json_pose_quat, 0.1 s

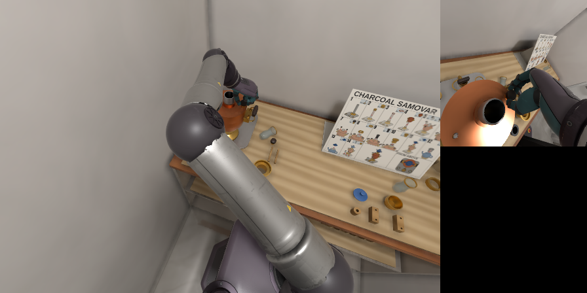R 568 289 257, 0 0 -100, 53 -85 0, 19, tips 15 29 124, 24 64 126, 6 63 125, -10 42 56, -22 41 51. Base. Camera 6 180 857, 48 18 -86, 35 -94 0
{"arm": {"position": [0.568, 0.289, 0.257], "rotation": [0.001, 0.961, 0.276, -0.001], "gripper": 0.019, "thumb": [0.015, 0.029, 0.124], "index": [0.024, 0.064, 0.126], "middle": [0.006, 0.063, 0.125], "ring": [-0.010, 0.042, 0.056], "little": [-0.022, 0.041, 0.051]}, "base": [0.000, 0.000, 0.000]}

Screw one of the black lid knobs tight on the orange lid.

{"arm": {"position": [0.568, 0.289, 0.258], "rotation": [0.001, 0.934, 0.359, -0.001], "gripper": 0.006, "thumb": [0.015, 0.028, 0.124], "index": [0.024, 0.065, 0.126], "middle": [0.006, 0.064, 0.125], "ring": [-0.010, 0.042, 0.057], "little": [-0.021, 0.041, 0.051]}}
